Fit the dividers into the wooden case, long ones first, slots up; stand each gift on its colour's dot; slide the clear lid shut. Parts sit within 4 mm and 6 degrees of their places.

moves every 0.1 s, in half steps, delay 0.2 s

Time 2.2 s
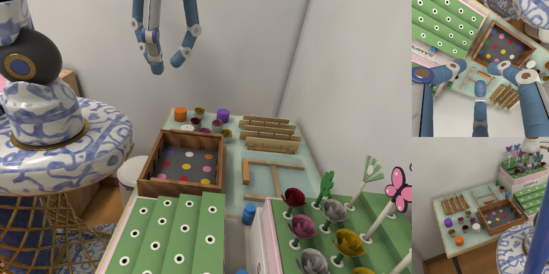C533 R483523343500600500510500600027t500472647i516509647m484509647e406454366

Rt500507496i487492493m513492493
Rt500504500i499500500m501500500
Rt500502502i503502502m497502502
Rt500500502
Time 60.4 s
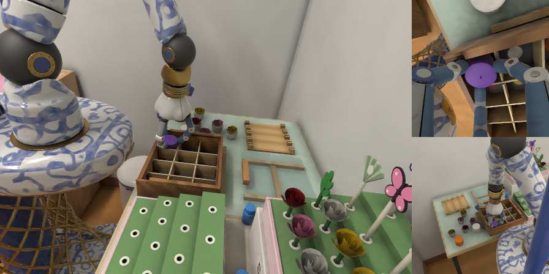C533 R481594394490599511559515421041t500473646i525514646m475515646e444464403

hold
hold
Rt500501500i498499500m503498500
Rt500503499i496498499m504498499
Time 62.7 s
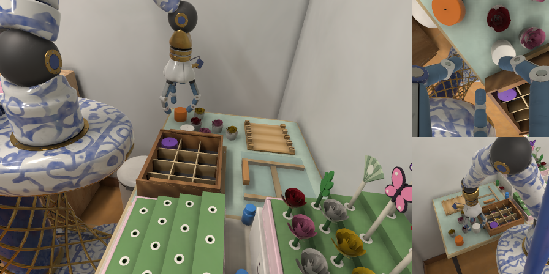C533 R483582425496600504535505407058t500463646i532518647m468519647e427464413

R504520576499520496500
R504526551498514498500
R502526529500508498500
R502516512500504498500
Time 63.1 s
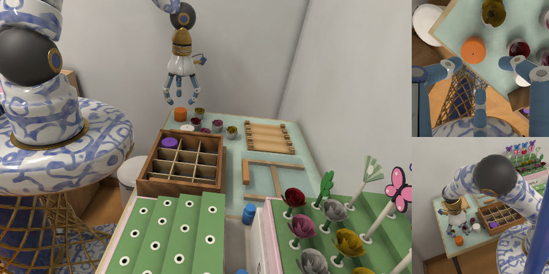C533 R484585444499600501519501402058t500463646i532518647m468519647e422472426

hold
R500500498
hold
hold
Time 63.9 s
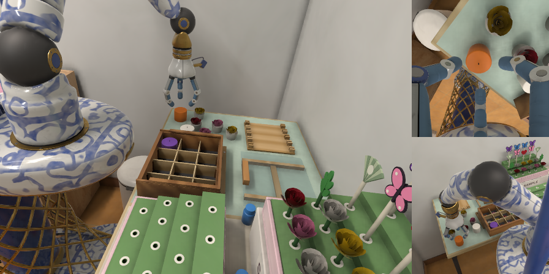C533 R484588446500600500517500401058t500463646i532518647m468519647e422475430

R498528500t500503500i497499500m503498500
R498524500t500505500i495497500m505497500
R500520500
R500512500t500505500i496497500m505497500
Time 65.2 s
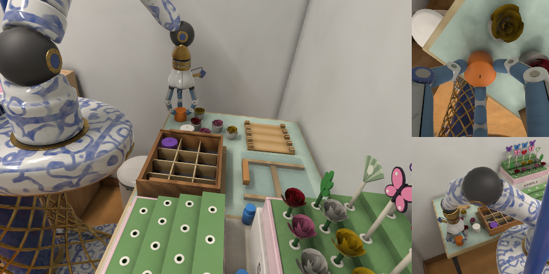C533 R484597447500600500517500401040t500471646i525514646m476514647e426479433

R502438498500502500500t500513495m516490492e477476478
R506440485502508500500m516490493e482474473
R516450466502518498500i484490493e492476472
R526462439502532498500
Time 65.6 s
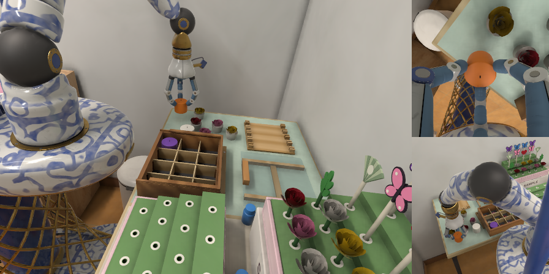C533 R484587446500600501516501401039t500472646i524514646m477514646e422475429

R535472419503544496500
R541484405505550497500
R542492403505552497500
R542496403505552497500
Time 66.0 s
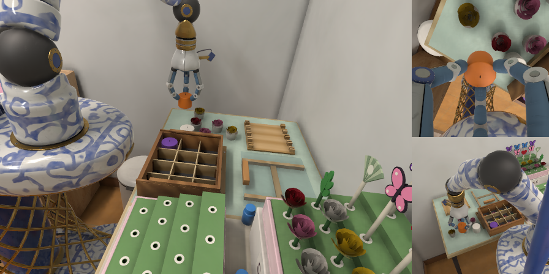C533 R489578435502600503495503400039t500472646i524514646m477514646e422469423

R542498403507552497500
R542500403507552497500
R541502405507552497500e546508493
R536506413506546499500
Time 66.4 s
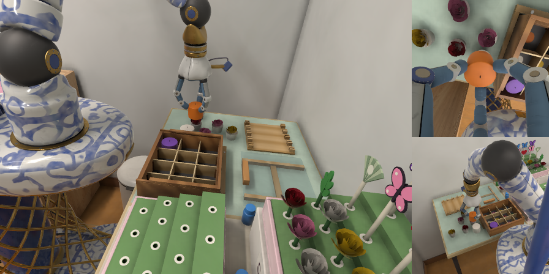C533 R498577415505600506458508410039t500472646i524514646m477514646e429467418

R530508426504540499500
R523510443504530499500
R516512462502520498500
R509510481
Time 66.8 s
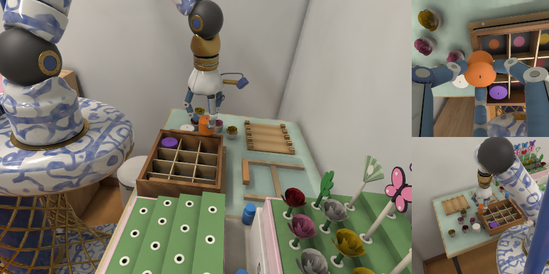C533 R506578396509599509430513430039t500472646i524514646m477514646e439469416

R503504494500504500500
hold
hold
hold
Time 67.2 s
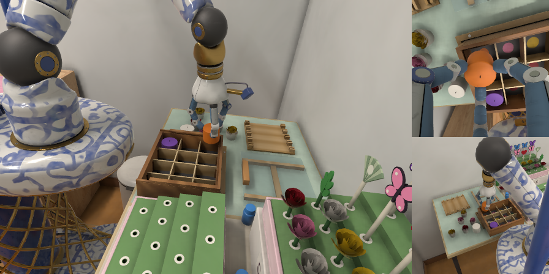C533 R508580391510599510424514437039t500472646i524514646m477514646e444470415

hold
R498518500
R496538499
R496552499
R498550500
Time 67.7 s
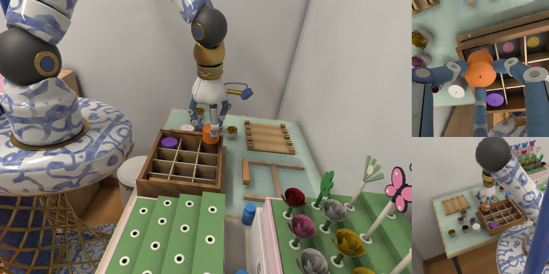C533 R508581391510599510424514437039t500472646i524514646m477514646e444471415

R500540500
R500528500t500510497i488492495m512492495
R498516500t500503499i496497499m504497499
Rt500499500i501500500m499500500
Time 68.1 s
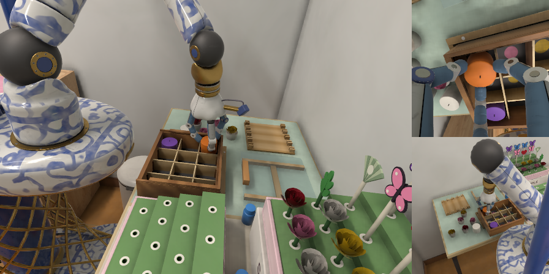C533 R508592391510599510424514437039t500472646i524514646m477514646e450475416

R500498500t500499500i501501500m499501500
Rt500499500i501501500m499501500
hold
hold
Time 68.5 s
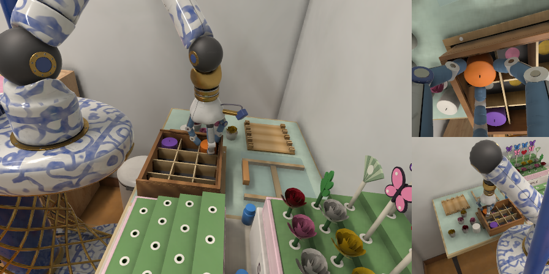C533 R508594391510599510424514437043t500470646i526514646m475514647e452475417

Rm499501500
Ri501501500
Rm498501500
hold
Rt500502500i497499500m503498500
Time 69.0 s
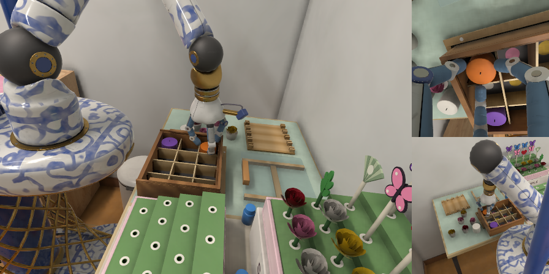C533 R508594391510599510424514437046t500469646i527515647m473516647e452475416

Ri497499499m504498499
Rt500506498i492495497m509495497
Rt500501500i499499500m501499500
Rt500504499i495497499m505497498
Rt500504499i495497499m506497498
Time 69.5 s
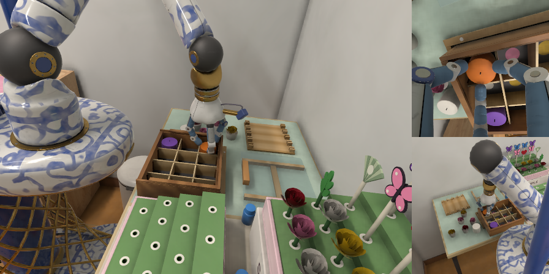C533 R508594391510599510424514437038t500472646i524514646m477513646e452475416

Rt500506499i493496498m507496498
Rt500498502i503502502m496502502
Rt500496502
hold
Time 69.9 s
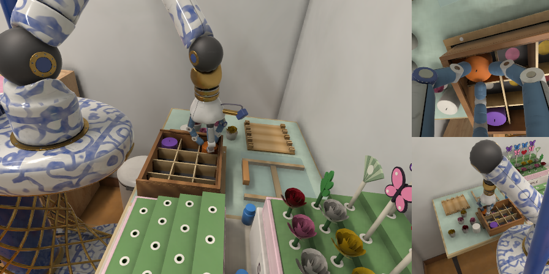C533 R508594391510599510424514437026t500478645i518510644m483510644e452475417

hold
R500478500m499500500
R500460500t500498500i502501500m498501500
R498464500t500492500i506504500m494504500
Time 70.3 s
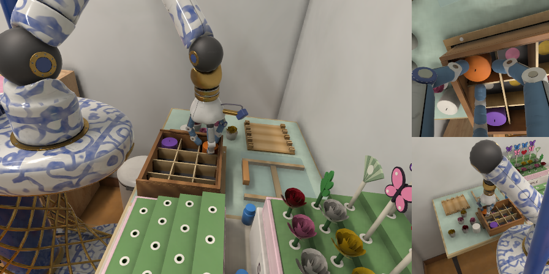C533 R508593391510599510424514437038t500473647i524513647m476514647e452475417

R498478498498498502500t500487500i511506500m489507500
R497486495495498505500t500483500i514508500m486508500
R495488495495498507500t500482500i516509500m484509500
R493490493493498509500t500482500i516510500m484509500e497512520
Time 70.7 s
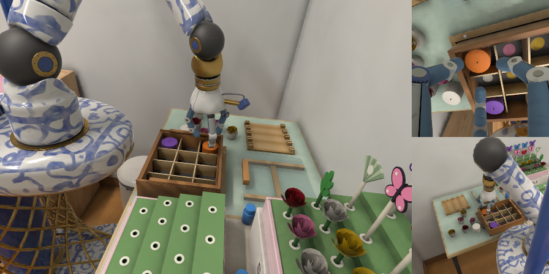C533 R507587391509599509424513436056t500463647i531518647m469518647e447472415

R491494491490498511500t500487500i512507500m488507500
R489496490490498511500i507504499
R491496491493500509500
R493498493493500507500
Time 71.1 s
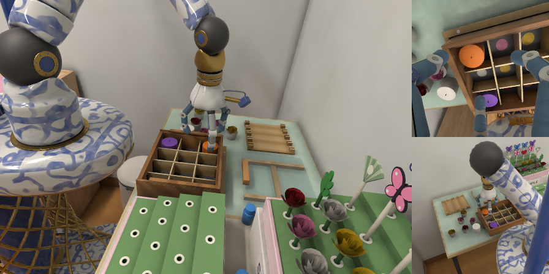C533 R506585390504600504424505435093t500445647i547527647m453527647e446474419

R495500495495498507500i501501500
R495500495495498505500
R497500495497500504500
hold
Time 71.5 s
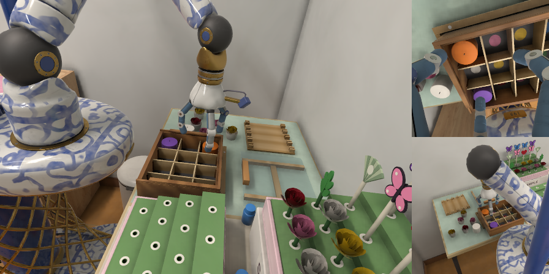C533 R504584388497600498425497434099t500442647i550529647m451528647e447476421

hold
hold
R498514500
R498528500
R498532500
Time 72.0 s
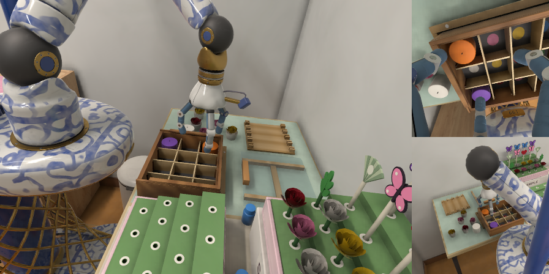C533 R503585387496600498425496434099t500442647i550529647m451528647e447477422

R498528500
R498522500
R500514500
R498506500
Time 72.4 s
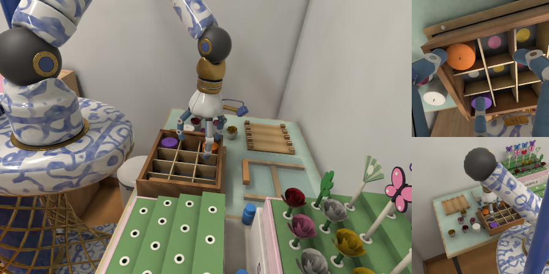C533 R503591387496600498425496434099t500442647i550529647m450528647e450479423

R496502497
R496500497
R496500497
R496500497
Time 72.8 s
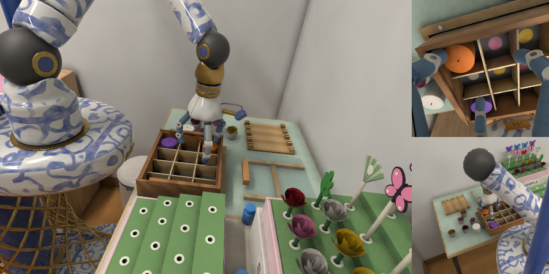C533 R503592387496600498425496434099t500442647i550529647m450528647e451480423

R496500497
R496500497
Rt500501499
hold
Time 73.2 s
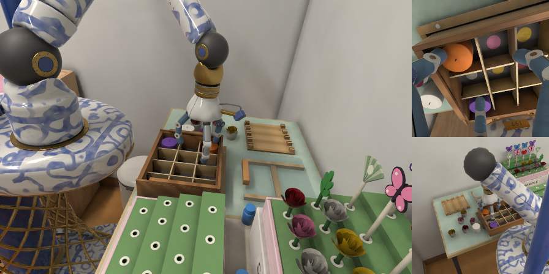C533 R502593387496600498425496434100t500441647i550529647m450528647e451479422

hold
R498500500
R496498497
hold
Rt500500501
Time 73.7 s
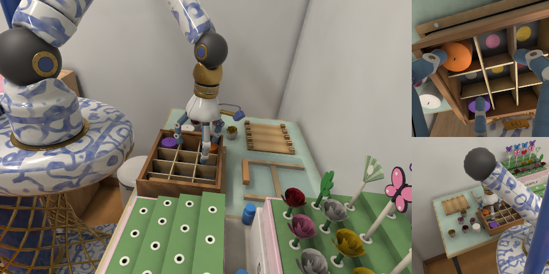C533 R502593386496600498425496434099t500442646i550529647m450528647e451479422

hold
R500500500
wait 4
R500502500
hold
hold
R496502499
hold
R496502499498498502500
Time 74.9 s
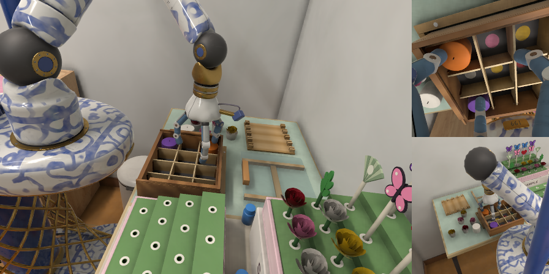C533 R501592386497600498425496434099t500442647i550529647m450528647e451479422

Rt500501500
hold
hold
hold
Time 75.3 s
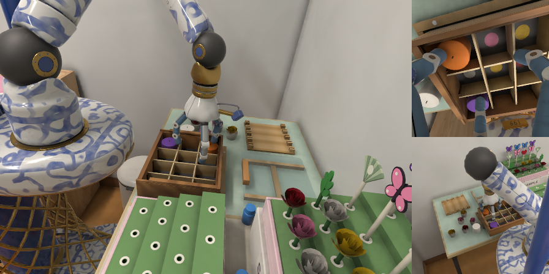C533 R501592386497600497425496434100t500441647i550529647m450528647e450479422

R498502498
R497502495t500501500
hold
Rt500502500
hold
Rt500503500
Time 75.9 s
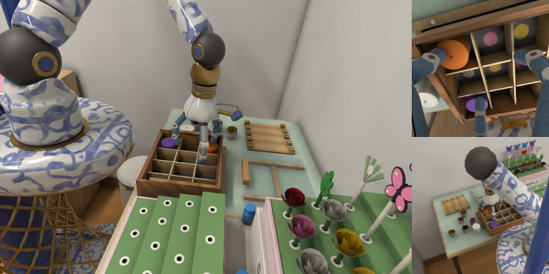C533 R500592386497600497425496434099t500442646i550529647m450528647e450478422

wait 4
R498502500
R496502497
hold
hold
Rt500502500
hold
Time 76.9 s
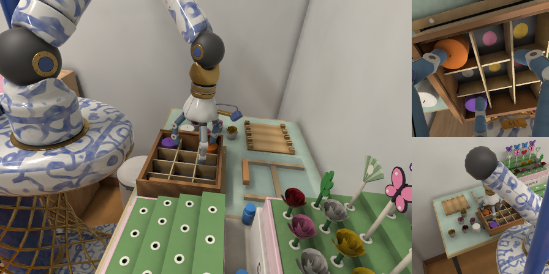C533 R500593386497600497425496434099t500442646i550529647m450528647e450478422

hold
R496500497
hold
hold
Rt500501501
R498502498
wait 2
R500502500t500501500
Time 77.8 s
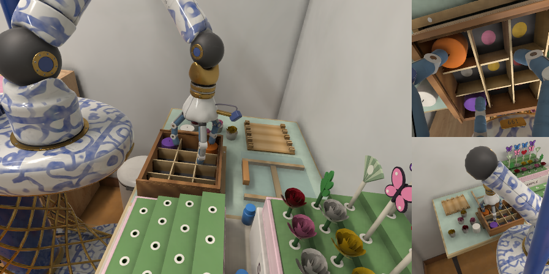C533 R499592385496600497425496434099t500443647i550529647m450528647e450478421

R500500500
R500492500
R500480500
R500474500t500499500
R500476500
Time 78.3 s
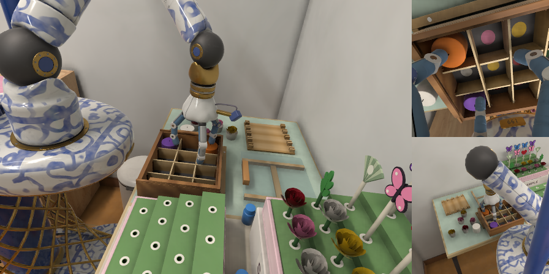C533 R499592385496600497425495434099t500443647i550529647m450528647e449478421

R500486500
R500494500
hold
hold
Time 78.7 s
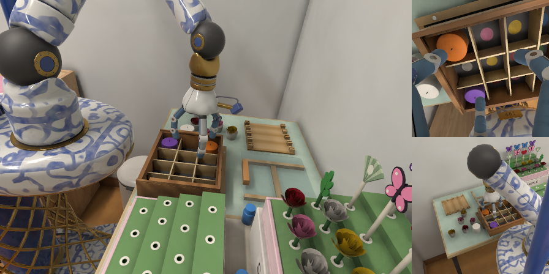C533 R499587385496600497425495434099t500442647i550529647m450528647e447476421

hold
R498486512502492500500t500506500i496497500m504498500
R493472529502482500500t500511500i491494500m509495500
R487472555502464498500t500511500i490494500m510494500
R482482576504448499500t500507500i490494500m510494500e447478500
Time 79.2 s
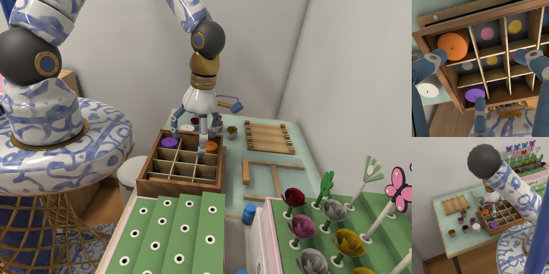C533 R499586386496600497427495432098t500443647i550529647m451528647e446475421

R480492588504438499500t500507500i490494500m510494500
R480500590504438499500t500510500i495497500m505497500
R481510584504442499500t500505500i495498500m505497500
R484518572504450499500i499500500m501499500
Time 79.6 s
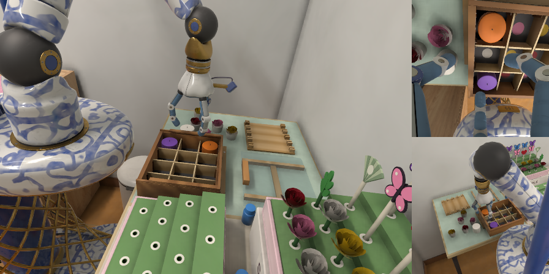C533 R496582400498600498454498411072t500455647i538522647m463521647e435470420

R488526549504466499500t500504499i493496499m507496499
R494530525502482498500t500503500i498499500m502499500
R496520510502492500500t500504499i496497499m505497499
Rt500499500i501500500m499501500
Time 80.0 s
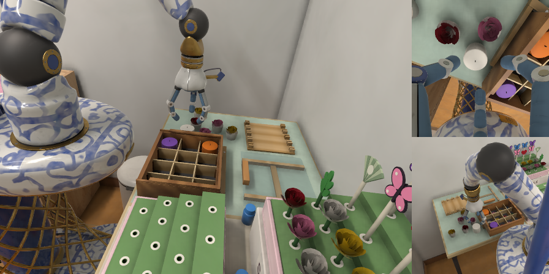C533 R493585415499600500486500401063t500460647i534520647m466519647e432470421

Rt500499500
hold
hold
R496514497503500496500
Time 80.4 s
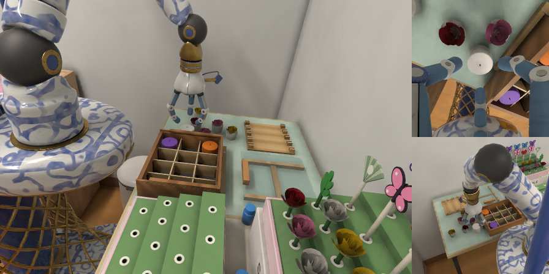C533 R492588417499600501491501400056t500463646i531518646m469518647e433471421

R495528495505500495500
R497530495505500497500
R498528498504500499500t500503500i498499500m502498500
R498526500t500505500i496498500m504497500
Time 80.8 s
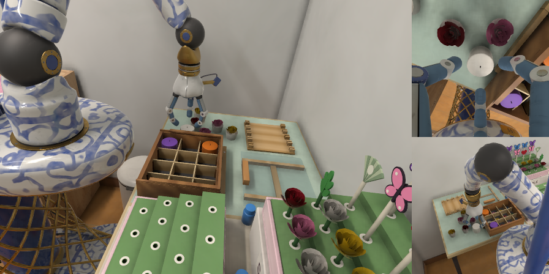C533 R492591416501600503491503400057t500463647i532518646m469518647e434471421

R498522498
R498514498t500505500i496498500m505498500
Rt500505500i496498500m505498500
R500500500t500505500i496498500m504498500
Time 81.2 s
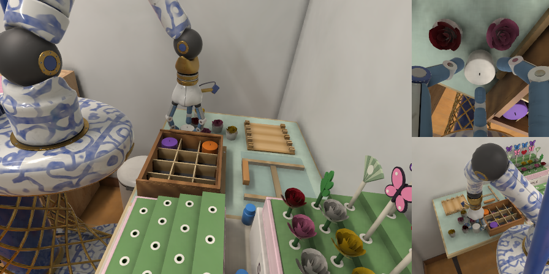C533 R491597416502600504491505400050t500467646i529517646m472516647e438472421

Rt500502500i496498500m504497500
Ri500499500m501499500
Rt500505498i494496498m507496497
Rt500511496i488492495m513493494
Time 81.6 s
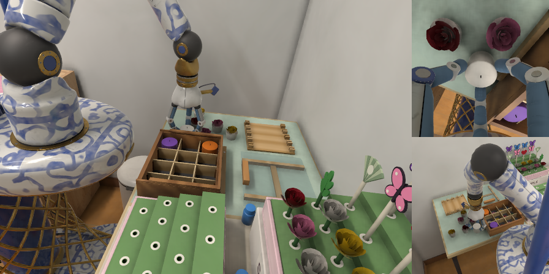C533 R491597416502600504491505400042t500471647i526516647m475514647e439473421

R500498500t500514494i483490492m517491492
R500488500t500513495
R500470500m515491493
R500454500i484490493e467482489
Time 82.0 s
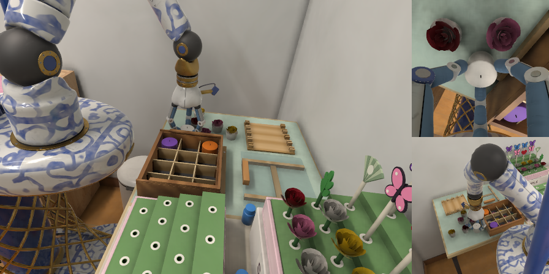C533 R491597416502600504491505400040t500472646i526515646m477513646e439472421

R500440500
R501436496500494500500
R502438486498482500500
R505450470496464499500
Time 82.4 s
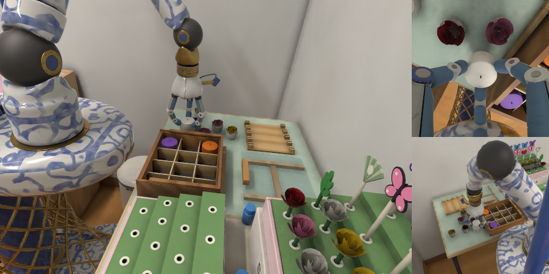C533 R491590416502600505491505401039t500472646i525515646m477513646e433469418

R507464457496446499500
R508480449496434501500
R509492445496430501500
R509500445496430501500
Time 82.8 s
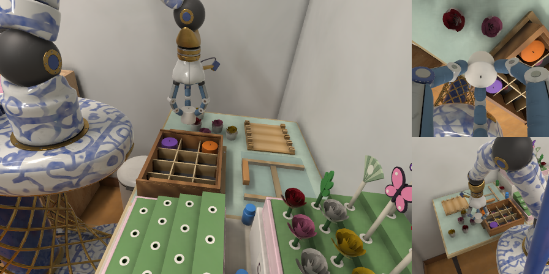C533 R492578410502600504516503401039t500472646i525515646m477513646e429462409

R509504445498432502500
R508508451498440502500e521498483
R504514464498454500500
R501514480498472500500
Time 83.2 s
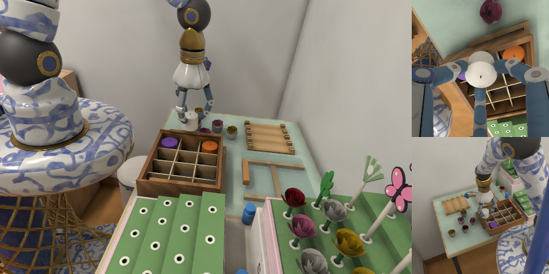C533 R494577400500600502557501418039t500472646i525515646m477513646e434460401

R502508490498488500500
Rm516492494
hold
hold
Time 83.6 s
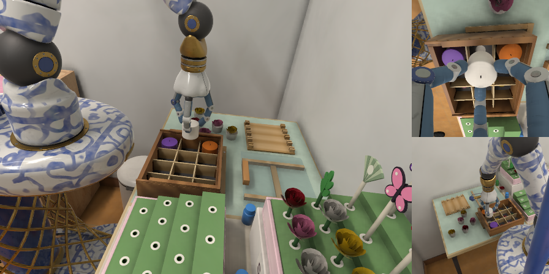C533 R495580393500600501579501438039t500472646i525515646m477513646e437461400

R498514500
R496530497
R498540498
R498542498
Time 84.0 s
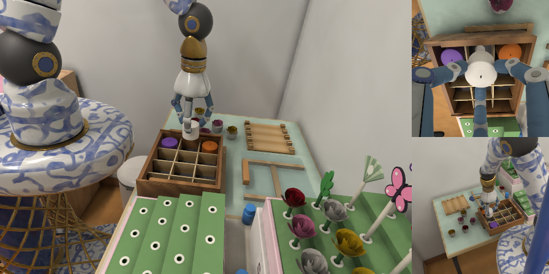C533 R495580393500600501579500438039t500472646i525515646m477513646e437461400

R498542498
R498536500
R500528500
R500520500t500509497i488492495m512494495
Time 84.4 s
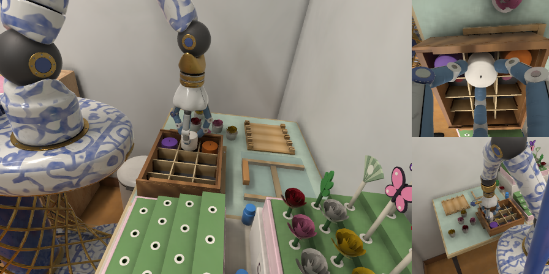C533 R494590393500600500578500438039t500472646i525515646m477513646e444465404

R500510500500500500500t500503499i496497499m504498499
Rt500499500i501500500m499500500
Rt500499500i501501500m499501500
Rt500499500m499501500
